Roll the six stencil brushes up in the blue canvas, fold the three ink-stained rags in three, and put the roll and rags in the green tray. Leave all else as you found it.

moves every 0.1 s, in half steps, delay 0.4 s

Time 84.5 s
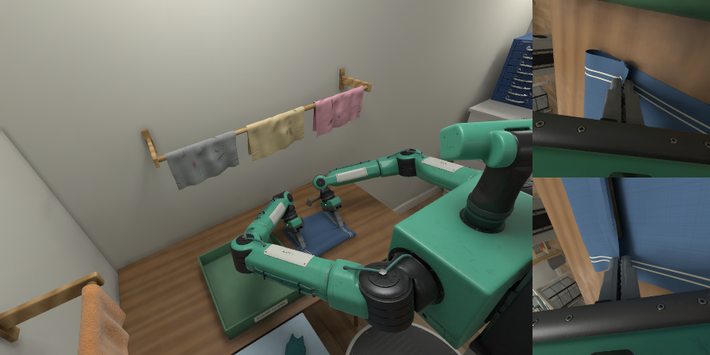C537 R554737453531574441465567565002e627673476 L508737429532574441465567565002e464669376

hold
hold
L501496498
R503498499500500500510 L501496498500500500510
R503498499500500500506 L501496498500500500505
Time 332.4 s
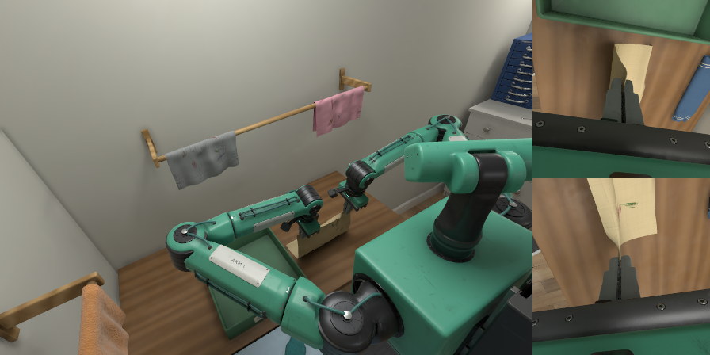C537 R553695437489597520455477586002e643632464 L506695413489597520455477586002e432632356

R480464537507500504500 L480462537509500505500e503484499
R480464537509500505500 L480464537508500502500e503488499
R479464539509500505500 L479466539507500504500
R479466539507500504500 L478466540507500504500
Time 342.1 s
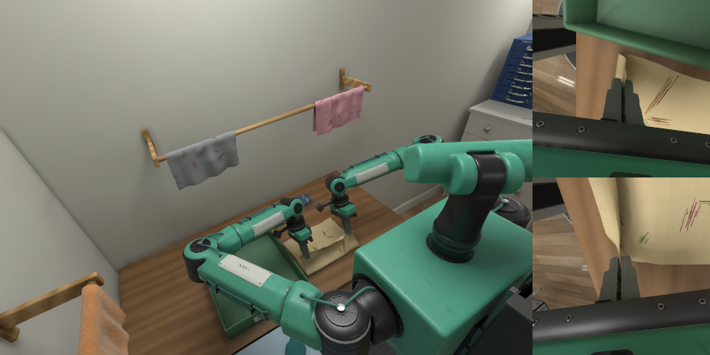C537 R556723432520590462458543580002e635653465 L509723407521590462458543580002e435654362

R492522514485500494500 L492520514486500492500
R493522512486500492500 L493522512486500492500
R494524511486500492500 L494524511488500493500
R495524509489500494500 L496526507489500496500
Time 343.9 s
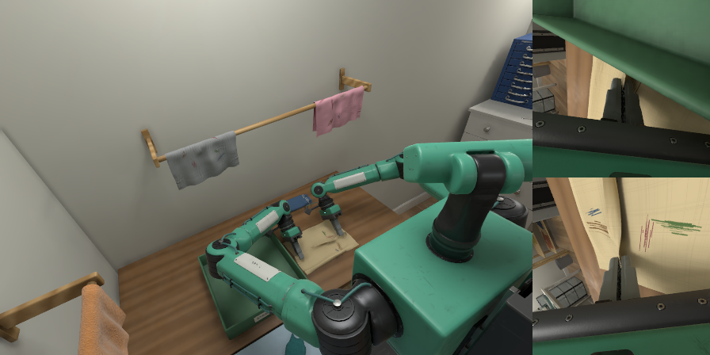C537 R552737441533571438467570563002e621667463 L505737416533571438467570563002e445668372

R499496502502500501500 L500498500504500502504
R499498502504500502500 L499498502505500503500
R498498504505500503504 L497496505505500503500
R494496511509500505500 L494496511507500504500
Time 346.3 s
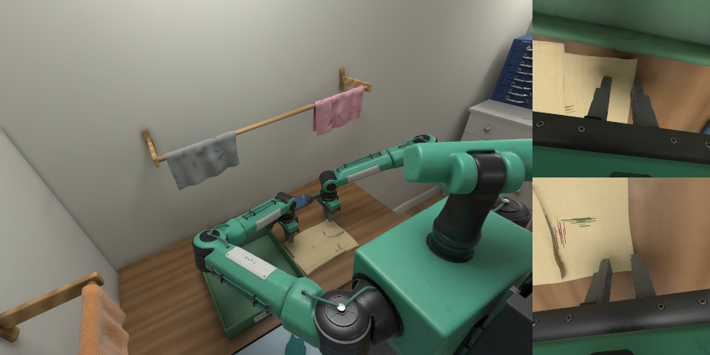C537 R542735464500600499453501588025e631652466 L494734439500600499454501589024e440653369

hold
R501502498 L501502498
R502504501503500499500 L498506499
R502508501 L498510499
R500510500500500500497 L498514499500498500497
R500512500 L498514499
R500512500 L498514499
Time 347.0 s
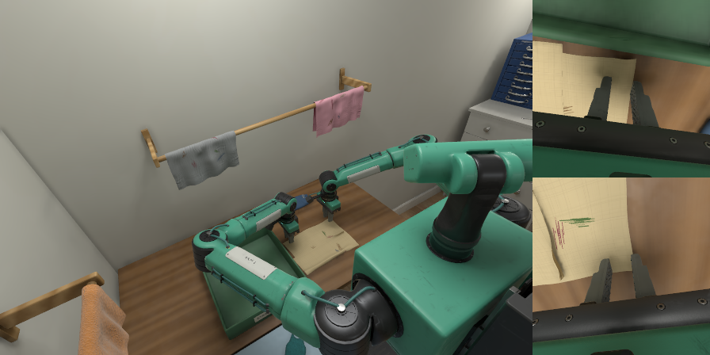C537 R542735465500600499453501588025e631652466 L494735439500600500454500589024e440653369

R501512498 L501512498
R501510498 L501508498
R501506498502502501500 L501504498
R501506498 L501502498
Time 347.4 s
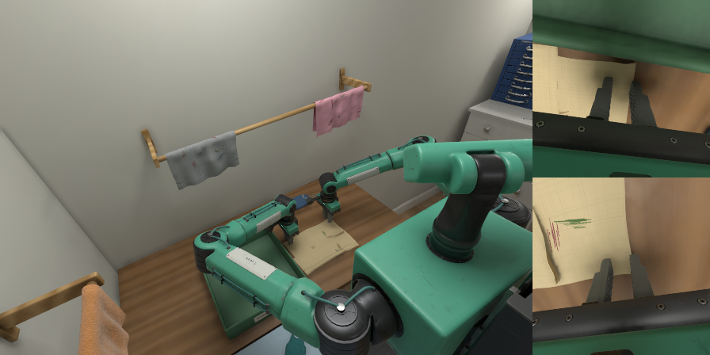C537 R542737465500600500453500588022e631654466 L493738440500600500453500588021e440655369

R501504498500500500500
hold
R499498497
hold
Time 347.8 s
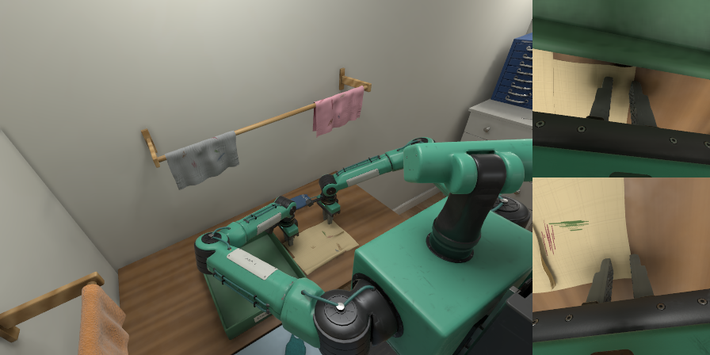C537 R542740465500600500454500589022e630655465 L493740440500600500453500588021e440656369

hold
hold
R501500498 L501500498
R501502498 L501502498
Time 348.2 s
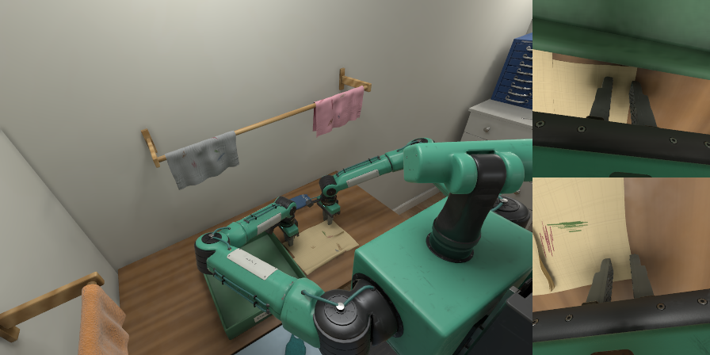C537 R542741465500600500454500589022e630655465 L493740440500600500453500588021e440656369

R501504498 L501504498
R501504498 L501506498
R501504498500500500496 L501504498501500498496
hold
R500504500500500500497 L501504498500500500497
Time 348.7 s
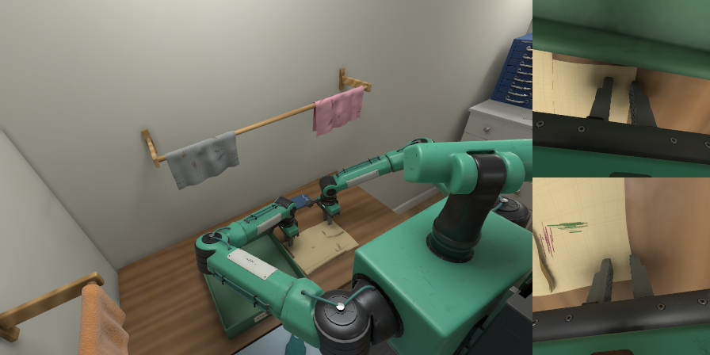C537 R542741465500600500454500589022e630656465 L493741440500600500453500588021e440657369

L501506498
R500502500500500500497
L501504498
R500504500502500501497 L501504498500500500496
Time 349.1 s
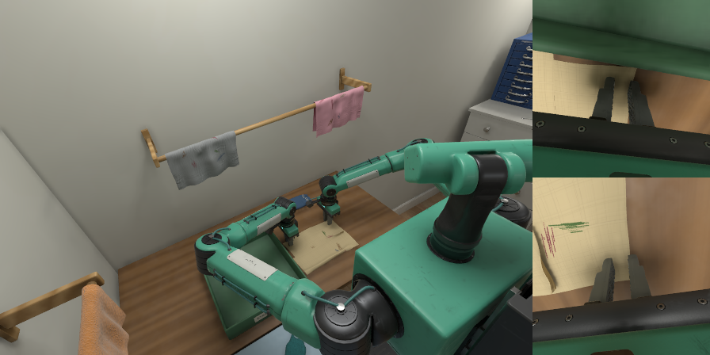C537 R542741465500600500454500589015e630656465 L493741440501600500453500588015e440657369

hold
R503502499500500500497 L499504497500500500497
hold
R502502501500500500504
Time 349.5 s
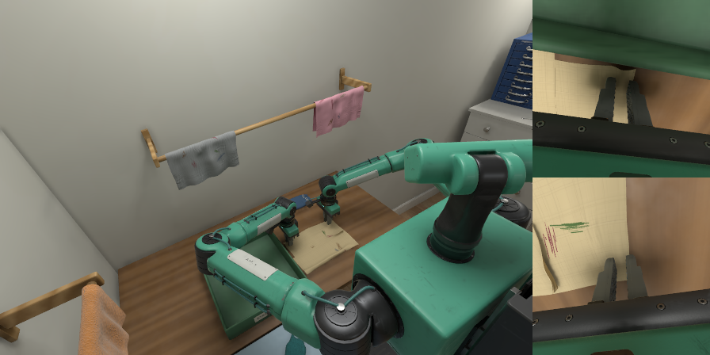C537 R542741465500600500453500589010e630656465 L493741440500600500453500588012e440657369

hold
R501504498500500500497 L499504497500500500497
R501504498
hold
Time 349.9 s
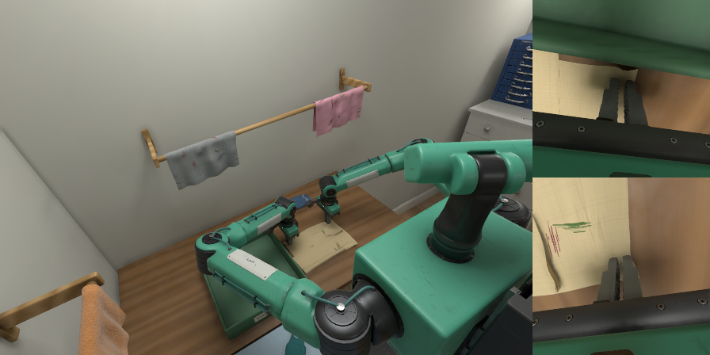C537 R542741465500600500453500588005e630656465 L493741440500600499453501588008e440657369

R501502498
L501506498
hold
L499504497
R502504501
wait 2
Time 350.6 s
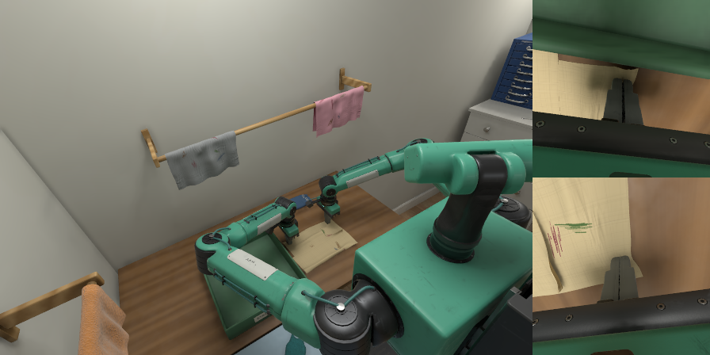C537 R542741465500600500453500588000e630656465 L493741440500600500453500588001e440657369

R501502498
L501506498
R501504498
hold
L499504497
hold
hold
R501502498 L501506498
hold
L499504497
hold
R501504498
hold
hold
L501506498
hold
R501502498
L499504497
R500504500
hold
hold
R501502498 L501506498
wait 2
R503504499 L499504497
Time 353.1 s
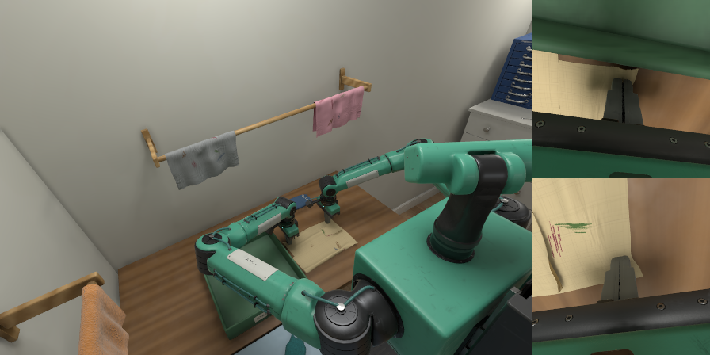C537 R542741465500600500453500588000e630656465 L493741440500600499453501588001e440657369

hold
hold
hold
R501502498
L501506498
R501504498
L499504497
hold
hold
hold
L501506498
R501502498
hold
R501504498 L501504498
hold
hold
hold
R501502498
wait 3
R501500498 L499502497
R501498498 L499500497500500500505
R501492498 L501496498
R501488498500500500510 L502492496500500500510
R502488496 L503490495
R503490495502500501524 L502492492503500499512
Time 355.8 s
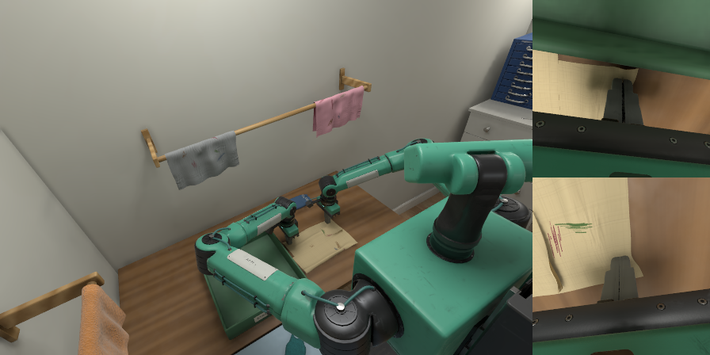C537 R542741465500600500453500588000e630656465 L493740440500600499453501588001e440657369

R503494495 L503494490
R503498495500500500510 L506496489500500500510
R503500495 L505500491
L505502491500500500503
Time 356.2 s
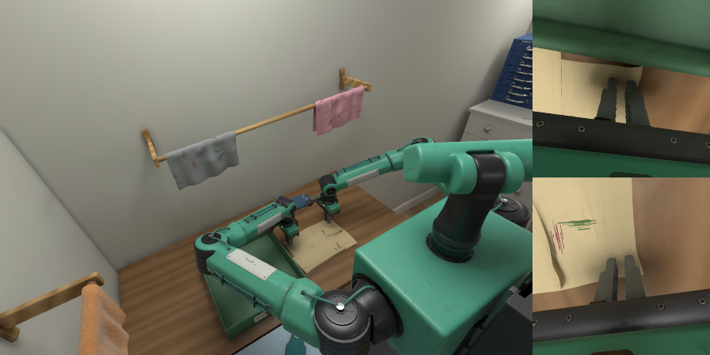C537 R542739465500600500453500588020e630655465 L494739439500600499453501588020e440656369

R502504496 L502502492
R502506496 L500504496
R501508498 L501506498
R500508500499500502503 L501508498
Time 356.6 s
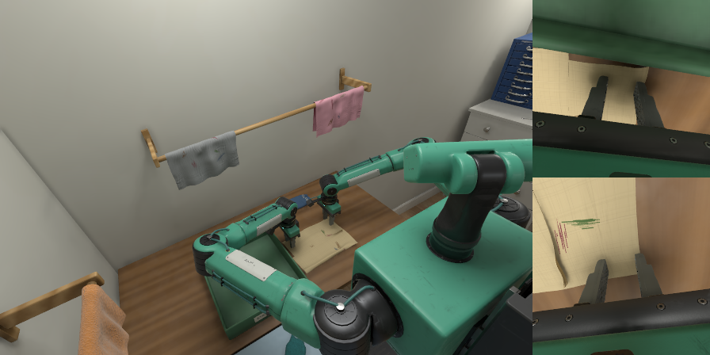C537 R542739464500600501453500588034e631655465 L495739437501600500453500588036e439656367

R501506498 L501506498
R501502498
R501502498500500500497 L501504498
hold
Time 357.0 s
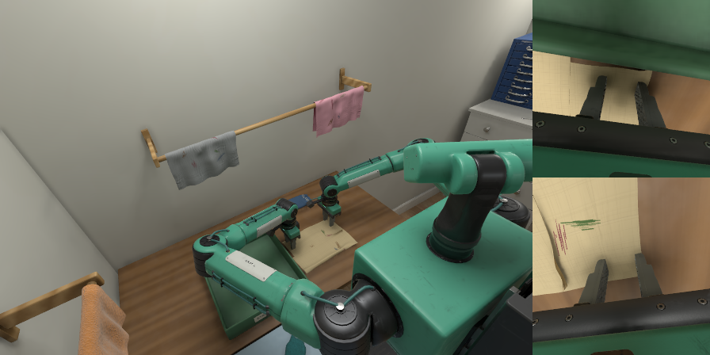C537 R542741464500600500453500588035e631656465 L495740437501600500453500588036e439657367

hold
hold
hold
hold
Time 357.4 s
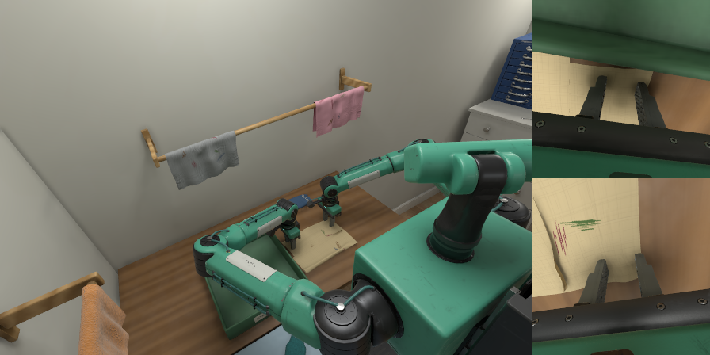C537 R542741464500600500453500588034e631656465 L495740437500600500453500588036e439657367

R500504500500500500503
L501506498
hold
R501504498502500501497
R501506498
R501506498500500500495 L501506498502500501494
hold
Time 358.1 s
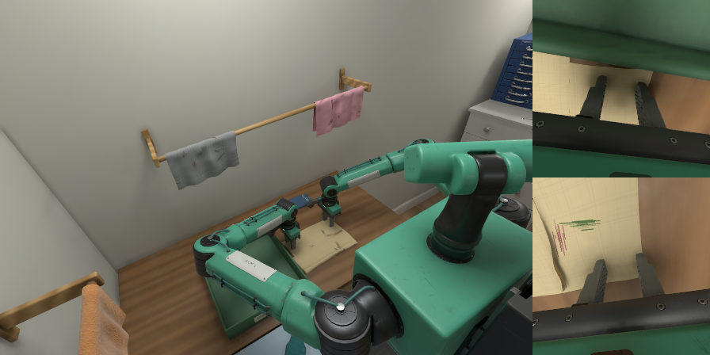C537 R542741464500600500453500588037e631657465 L495741437500600500453500588036e439657367

hold
R500504500
R500504500502500501494 L499506497500500500494
hold
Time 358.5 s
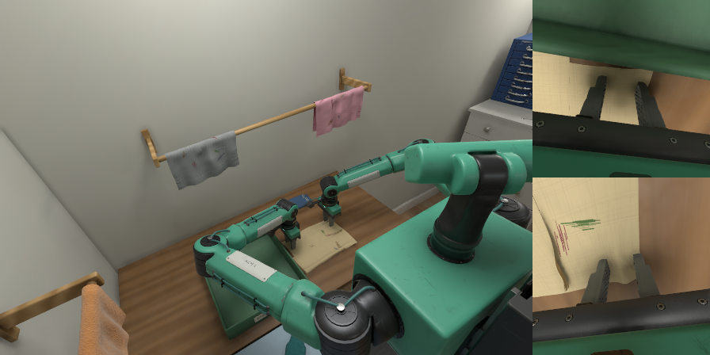C537 R542741464500600500454500589030e631657465 L495740437500600500453500588030e439657367

R501504498500500500497 L498506499502500501497
R501506498
R501504498500500500496 L501506498500500500496
hold
